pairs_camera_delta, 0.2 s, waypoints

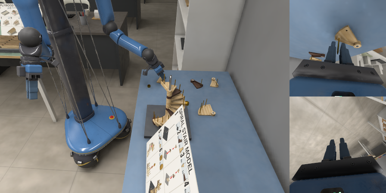R -445 -3 777, -7 98 17, 72 17 -67, 16. L 129 -136 1368, 48 55 68, -33 -60 73, 16. Base. Camera 1544, -2 -77 -64

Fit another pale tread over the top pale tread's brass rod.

R: position x=+0 y=+0 z=+1 rotation rx=-0.1 ry=+0.2 rz=+0.0 | L: position x=-1 y=-1 z=+0 rotation rx=-0.2 ry=+0.7 rz=+0.0 grip=-16 | base forward=+0 left=+0 turn_left=+0.0
